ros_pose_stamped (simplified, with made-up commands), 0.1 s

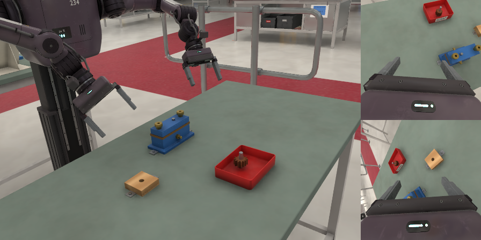R 494 -90 178, 58 28 -76, -37 -74 -56, 110. L 459 346 174, 58 -20 -79, -31 -95 1, 110. Base. Camera 1230 -542 552, -66 63 -42, 71 70 -6
right_pose: {position: {x: 0.4942, y: -0.0903, z: 0.1776}, orientation: {x: -0.899, y: 0.271, z: -0.253, w: 0.233}}
right_gripper: {position: 0.1096}
left_pose: {position: {x: 0.4590, y: 0.3463, z: 0.1736}, orientation: {x: 0.934, y: -0.147, z: 0.319, w: 0.057}}
left_gripper: {position: 0.1098}
base: {forward: 0.0000, left: 0.0000, turn_left: 0.000}

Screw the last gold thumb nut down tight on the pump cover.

right_pose: {position: {x: 0.4944, y: -0.0905, z: 0.1774}, orientation: {x: -0.899, y: 0.272, z: -0.253, w: 0.233}}
left_pose: {position: {x: 0.4586, y: 0.3583, z: 0.1764}, orientation: {x: 0.937, y: -0.082, z: 0.334, w: 0.060}}
base: {forward: 0.0001, left: 0.0001, turn_left: 0.000}
